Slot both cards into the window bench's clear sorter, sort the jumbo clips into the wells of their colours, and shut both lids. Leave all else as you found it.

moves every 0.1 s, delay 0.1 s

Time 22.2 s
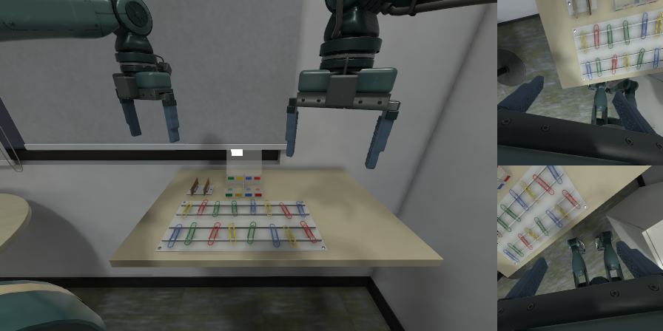C525 R536530317501600500591499459110e573489254 L449530348500600500591500459110e409492286 E524524

hold
R500498500 L500498500
R500492500e500492500 L500492500e500492500
R500485500e500484500 L500485500e500484500
R500479500e500480500 L500479500e500480500
R500475500e498480500 L500475500e502479500
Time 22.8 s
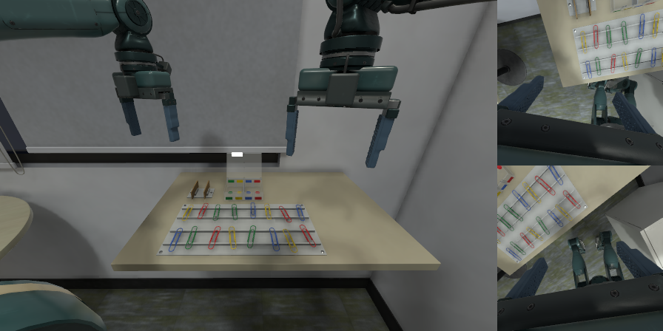C525 R536530317501600500591499459110e573490254 L449529348500600500591500459110e410493286 E524524

R500476500e499480500 L500476500e502479500
R500480500e500480500 L500480500e500480500
R500480500e500480500 L500480500e500480500
R500481500e500480500 L500481500e500480500
R500481500e500480500 L500481500e500480500
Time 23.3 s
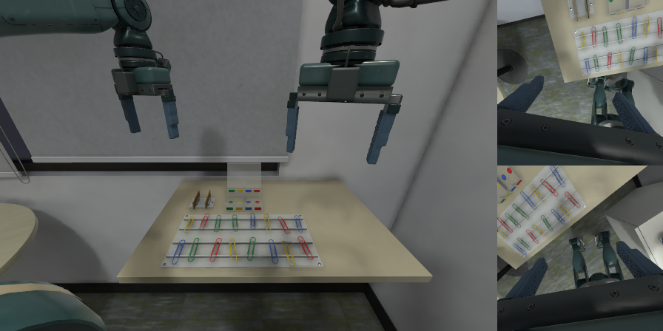C525 R536528317501600500591499459110e573490254 L449528348500600500591500459110e410492286 E524524

R500481500e501480500 L500481500e499480500
R500481500e501480500 L500481500e499480500
R500482500e501479500 L500482500e499480500
R500486500e502480500 L500486500e498482500
R500493500e502489500 L500493500
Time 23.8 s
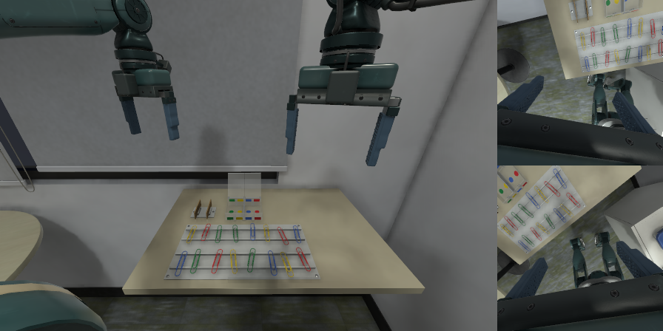C525 R535530317501600500591499459110e573490254 L449529348500600500591500459110e410493286 E524524

hold
hold
hold
hold
hold
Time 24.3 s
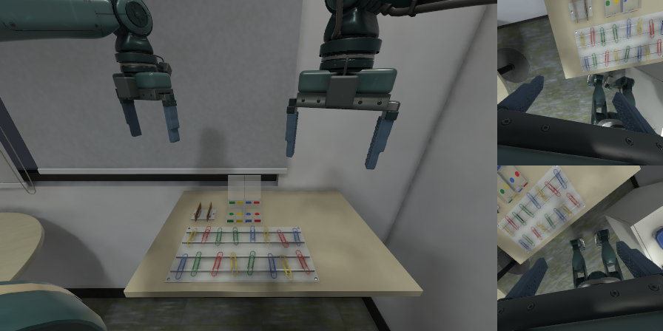C525 R536530317501600500591499459110e574489254 L449530348500600500591500459110e409492286 E524524

B501500504
B505501514
B509501525
B512502536
B515502546
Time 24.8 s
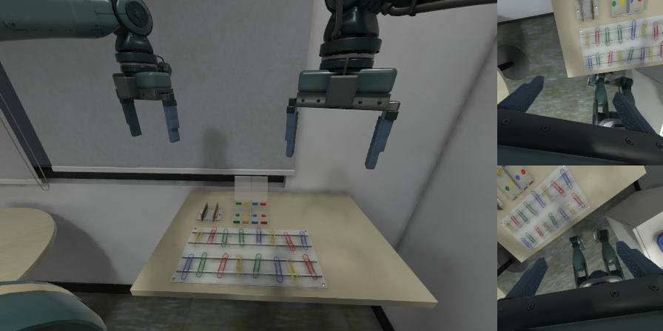C525 R535530317501600500591499459110e574489252 L449530348500600500591500459110e410492287 E524524

B519503555
B522503562
B523504568
B524504573
B525504575
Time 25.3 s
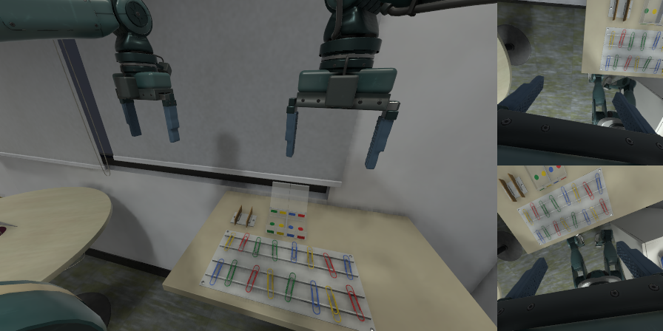C525 R535530317501600500591499459110e574489250 L449530348500600500591500459110e411492287 E524524

B526505577
B526505575
B525504573
B523504570
B521504564
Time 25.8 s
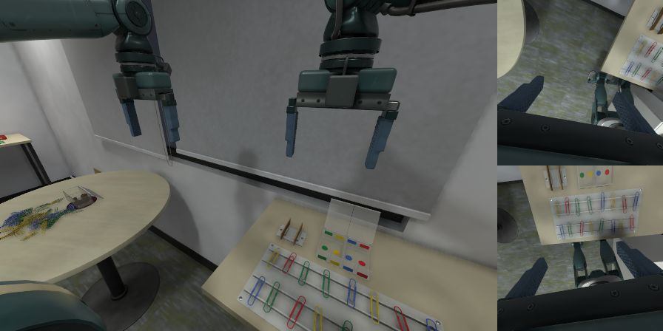C525 R535530317501600500591499459110e574489250 L449530348500600500591500459110e411492287 E524524

B519503557
B516502548
B513502539
B510502529
B506501518
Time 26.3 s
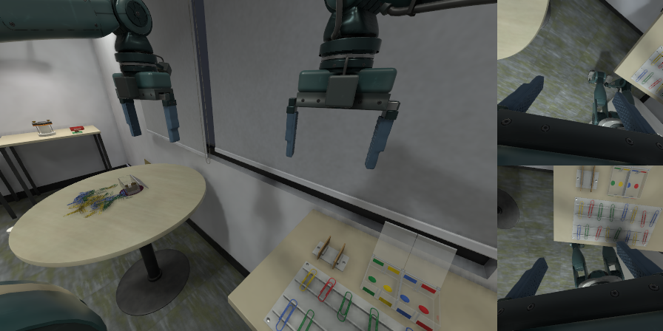C525 R535530317501600500591499459110e574489252 L449530348500600500591500459110e410492286 E524524

hold
hold
hold
hold
hold
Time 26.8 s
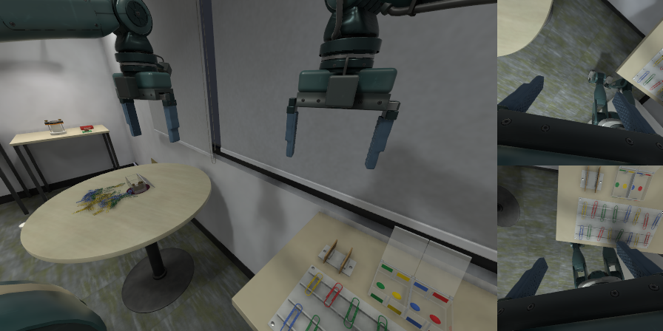C525 R535530317501600500591499459110e573489254 L449530348500600500591500459110e409492286 E524524

E492503
E469513
E436527
E405541
E383550
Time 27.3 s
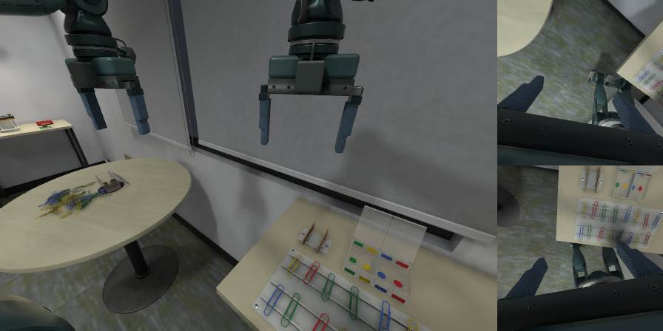C529 R520529321501600500597499475110e568487265 L430528338500600500597500474110e401490270 E515528

E376553
E386548
E412537
E447522
hold
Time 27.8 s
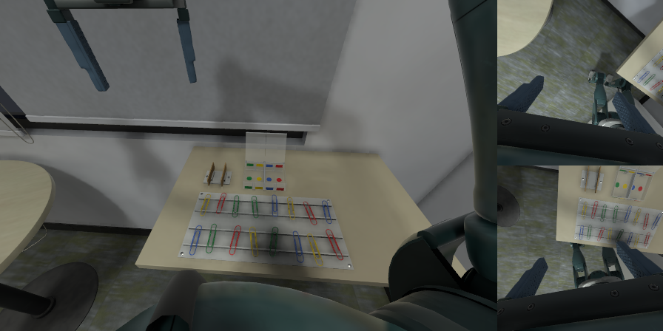C543 R463523317501600501594499533110e534481297 L379522280500600500595500533110e393484208 E481543

hold
hold
hold
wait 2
R503514512500503500460
R507528524500506500460
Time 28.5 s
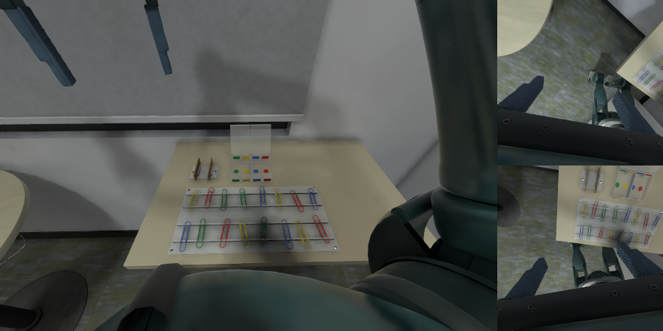C544 R459522315501600501592499538110e531481299 L377521274500600500593500538110e394484202 E478544

R509536531499507500460
R510538532500507500460
R510539532500508500460e508513516
R510539533500508501460e506513515
R510539534500508501460
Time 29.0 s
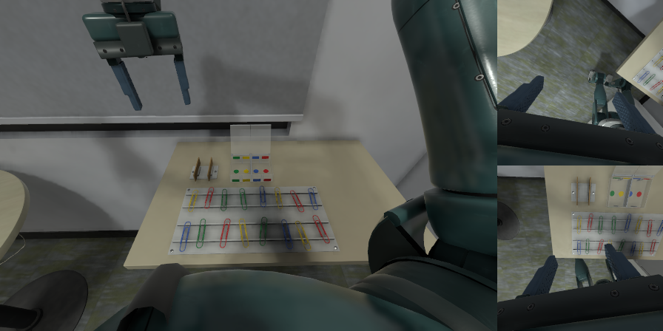C544 R464541331501600500597499526070e535488308 L377521274500600500593500538110e394484202 E478544

R509539533500508500460
R509540531500508500467
R508543529500508500500
R507545525501508500500
R506546521501508501500
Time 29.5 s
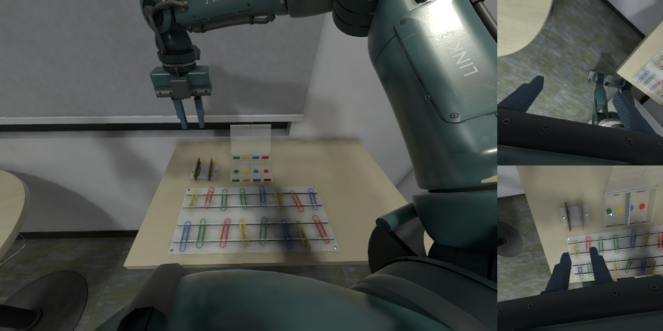C544 R469564348501600499599499511025e536499318 L377521274500600500593500538110e394484202 E478544

R505549516500506501500
R503550511
R501546506500501500500e498527511
R500538502e501528511
R500521501
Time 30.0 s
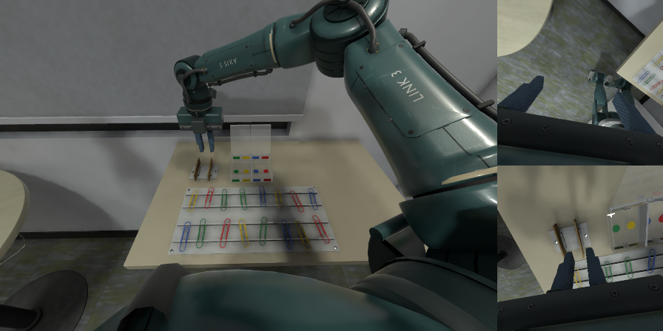C544 R471591356500600499600500502019e536513324 L377521274500600500593500538110e394484202 E478544

R500507500
hold
hold
R499511499500499500500
R498523497
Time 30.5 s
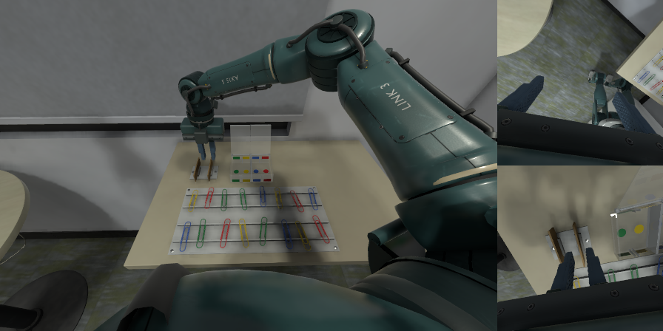C544 R471597356500600500600500502019e536518326 L377522274500600500593500538110e394484202 E478544

R498525498501499500500
R499519499
R500511499
hold
hold
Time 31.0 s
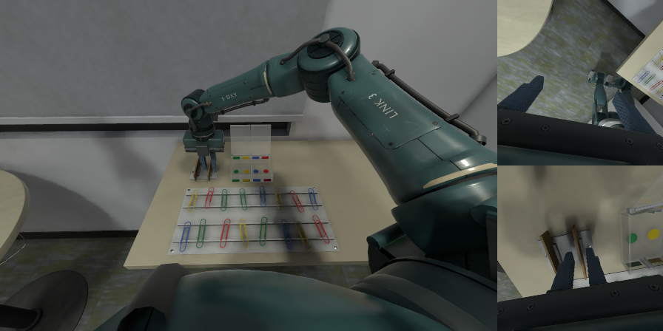C544 R471607355500600501600500503019e534523327 L377522274500600500593500538110e394484202 E478544

R500500500500500500480
hold
hold
hold
R500497500
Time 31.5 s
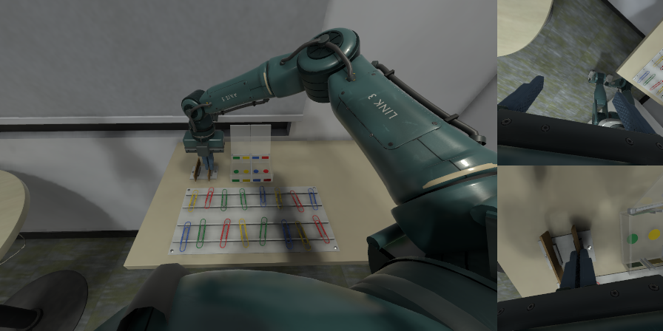C544 R471607355500600501600500503003e534523327 L377522274500600500593500538110e394484202 E478544

R501484500
R504472500
R520472500
R537479501501500500500
R548490502502500500500
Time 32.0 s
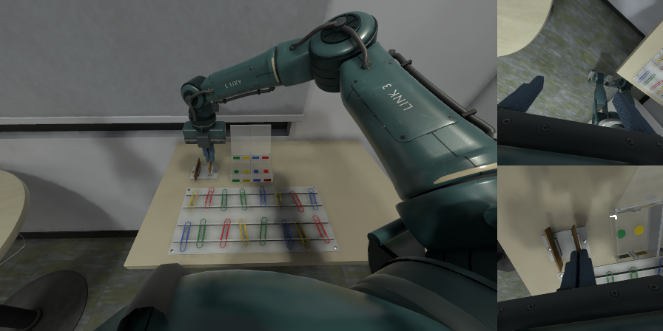C544 R477597355500600501600500503002e545515327 L377522274500600500593500538110e394484202 E478544

R552498502503500500500e551496500
R553502502503501500500e554505499
R552503502503501499500e552506495
R547502501503500499500e546507493
R538501501503500500500e539512493
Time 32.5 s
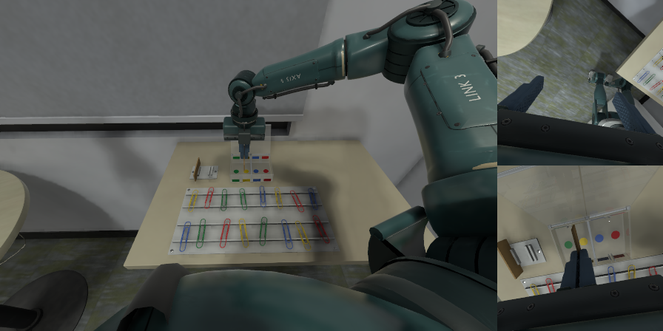C544 R502596356500600507600500503002e568515326 L377521274500600500593500538110e394484202 E478544

R522501501e524510495
R508501500
R500500500
hold
hold
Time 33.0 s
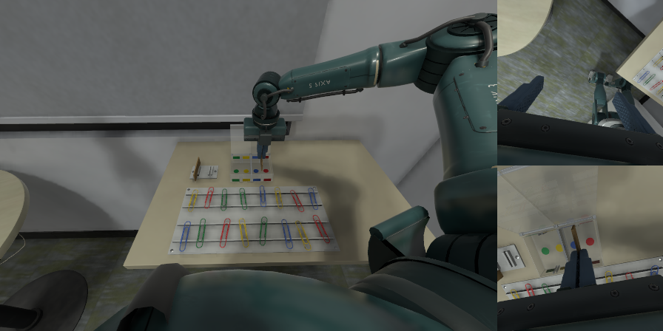C544 R513596356500600509600500503002e579518323 L377521274500600500593500538110e394484202 E478544

R501500500
R502501501499500500500
R502507501
R501514500
R500511498
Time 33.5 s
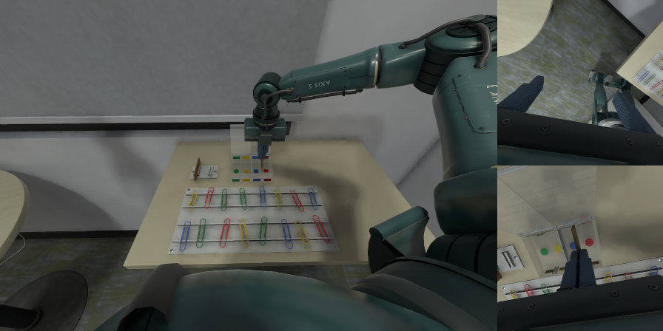C544 R514597357500600508600500503002e579519324 L377521274500600500593500538110e394484202 E478544

R500506497
R500505498495500500500
R500508499490500500500
R500515500492500499500
R500521501
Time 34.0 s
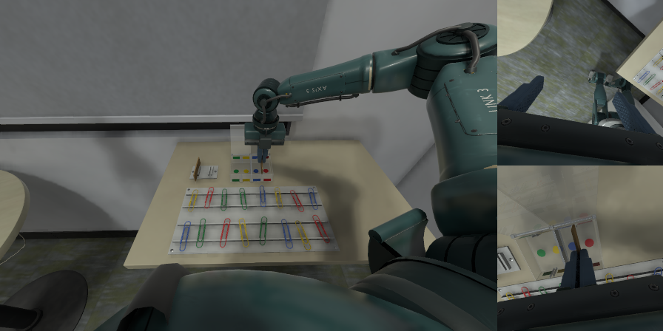C544 R514600356500600503600500502003e578521325 L377521274500600500593500538110e394484203 E478544

R500521501
R500518502499500500513
R501519502
hold
hold
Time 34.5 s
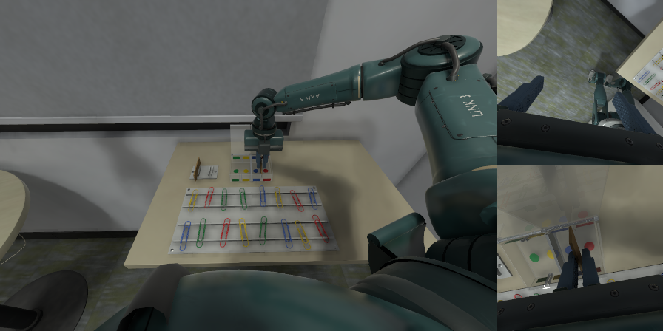C544 R514608356501600499600499502013e576525326 L377521274500600500593500538110e394484202 E478544

R499495499
R496483500
R491471500500500500504
R475475499e482486502
R460487498e465491507
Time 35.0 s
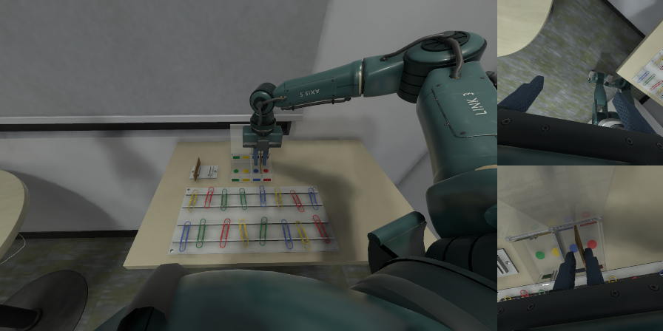C544 R512602356500600500600500502016e576522326 L377521274500600500593500538110e394484202 E478544

R452495498e458498508
R450498498e455501506
R450499498
R450499498
R451499499
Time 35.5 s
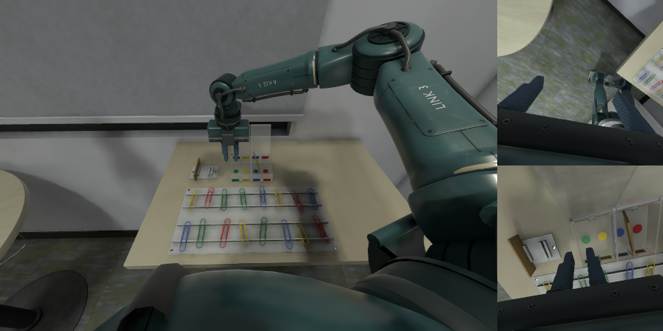C544 R486598355501600500600499502020e553521329 L377521274500600500593500538110e394484202 E478544

R451500499
R455499499
R461499498
R478500499
R493500500
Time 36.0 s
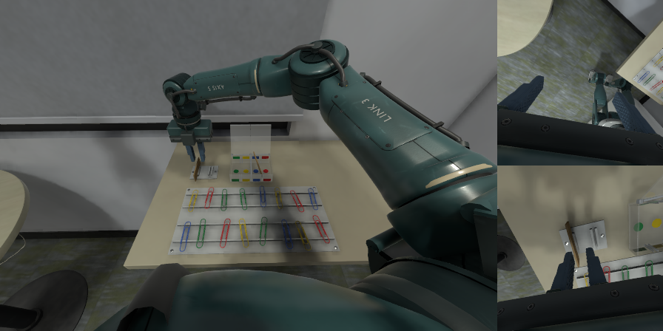C544 R461597354501600499600499502020e528526326 L377521274500600500593500538110e394484202 E478544

hold
hold
R501512502500500501500
R502524503
R502526503
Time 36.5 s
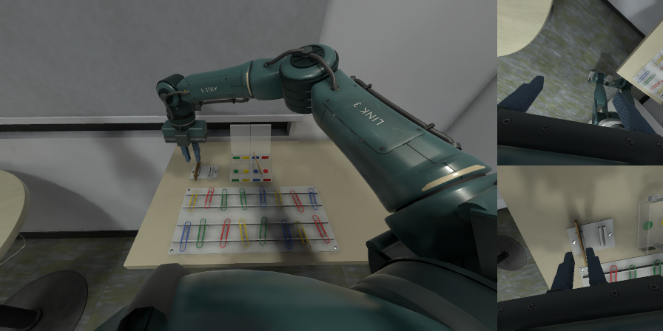C544 R459599355500600500600500502020e527528326 L377521274500600500593500538110e394484202 E478544

R501520501
R500511500
hold
hold
R499500500500499500480
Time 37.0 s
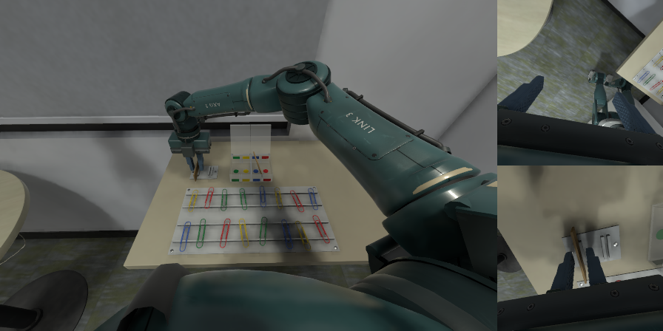C544 R460608355500600500600500502020e526533326 L377521274500600500593500538110e394484202 E478544

hold
hold
hold
hold
hold
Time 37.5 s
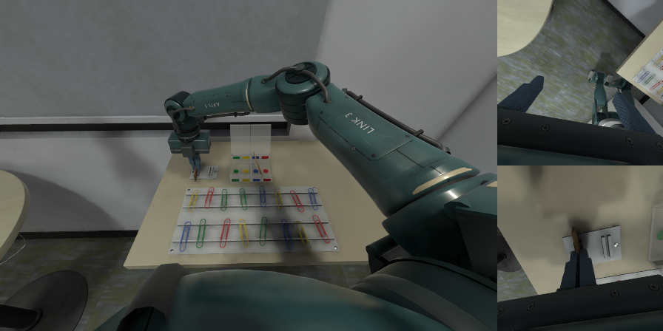C544 R460608355500600500600500503002e526533326 L377521274500600500593500538110e394484202 E478544

R500498500e500495499
R501486500
R503475500501500500500
R516473500
R530477500501500500500
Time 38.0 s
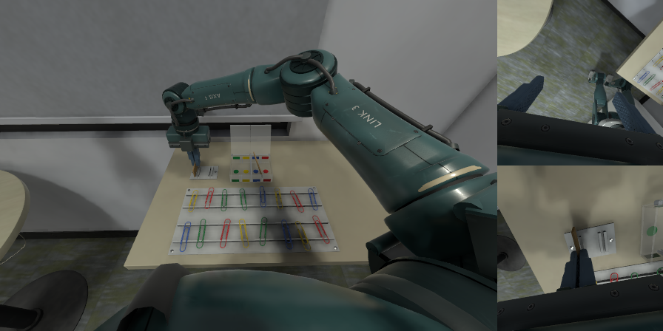C544 R461601355500600501600500503002e527529326 L377522274500600500593500538110e394484202 E478544

R541487501502500500500
R546498501503501500500
R548502501503501500500
R547502501503500500500e544489498
R542503501503500500500
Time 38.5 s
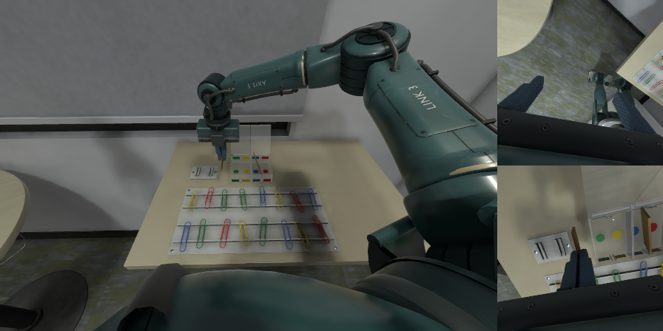C544 R485597356499600506600501503002e551521329 L377522274500600500593500538110e394484202 E478544

R534502501502500500500
R520501501501500499500
hold
R500500500
hold
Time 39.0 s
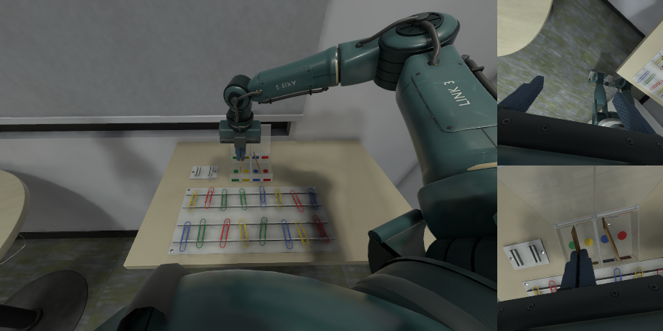C544 R497597356499600509600500503002e564518327 L377521274500600500593500538110e394484202 E478544

R500501500
R500505501
R499509502500501500500
R499507500
R499504498
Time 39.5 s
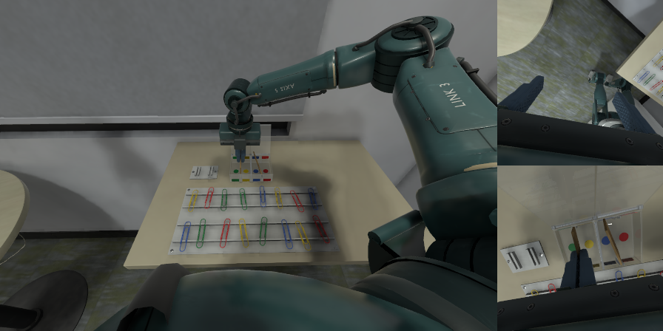C544 R497600356500600509600500502002e563519328 L377521274500600500593500538110e394484202 E478544

R500504498495500500500
R500506500491500500500
R499512501494500500500
R500516501
R500515501
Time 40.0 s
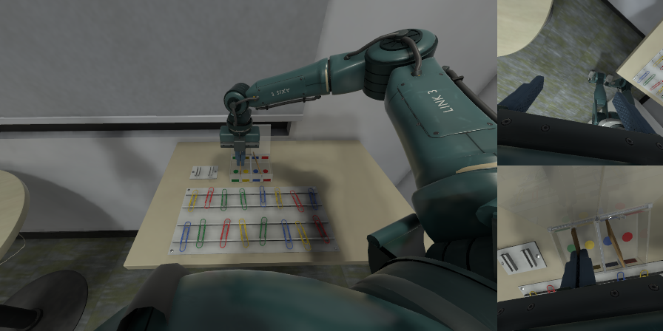C544 R496604356500600500600500502002e562523329 L377521274500600500593500538110e394484202 E478544

R500512501500500500514
R500507501
hold
hold
R500498500
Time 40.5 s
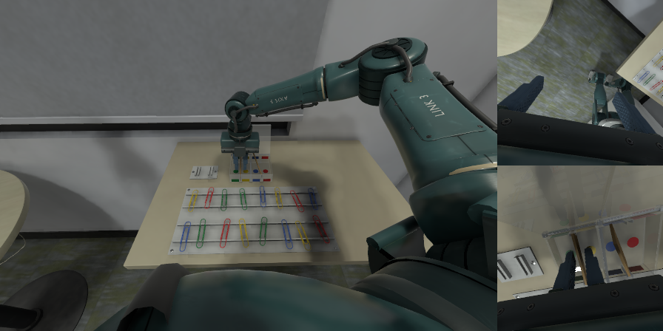C544 R496609356500600500600500502016e561526330 L377521274500600500593500538110e394484202 E478544

R500486500501499499500
R501474499503498499500
R502473499507496497500e502477494
R504479499511494495496e499477494
R509486498513492494500
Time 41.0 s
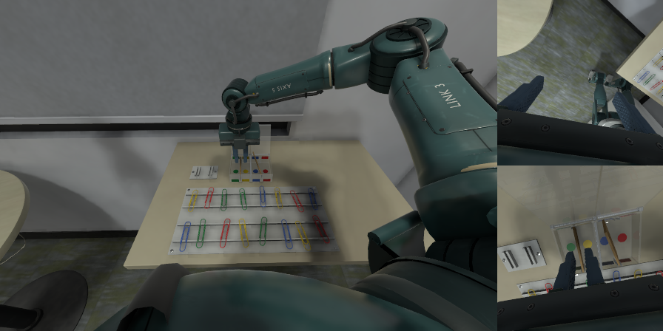C544 R497599356503600508600496506016e562520328 L377521274500600500593500538110e394484202 E478544

R515493496513492494500
R519498496513492494500
R520502496513492493500e511495496
R520504495513493493500e513504499
R518504496511493494500e514508500
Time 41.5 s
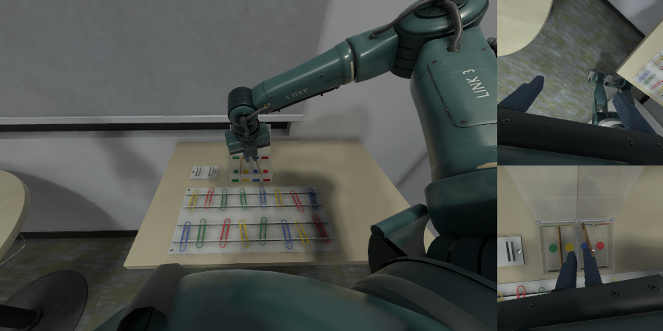C544 R506596354511593534596481519012e566512325 L377521274500600500593500538110e394484202 E478544

R511502498507496497500e508505500
Re503502500
hold
hold
R500507503
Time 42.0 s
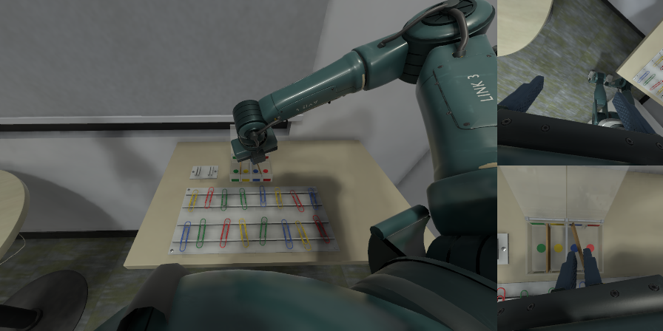C544 R510597353513589543595476522012e570515325 L377521274500600500593500538110e394484202 E478544

R500513506499500499500
R500515507
R500512506e500512504
R501507503
hold
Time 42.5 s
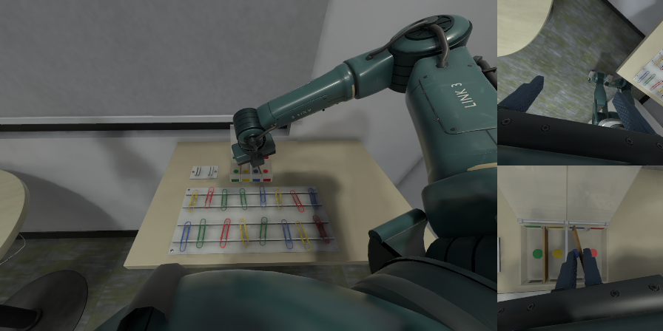C544 R510603356514590542594475522012e569519327 L377521274500600500593500538110e394484202 E478544

hold
R500499500500500500488
hold
hold
hold
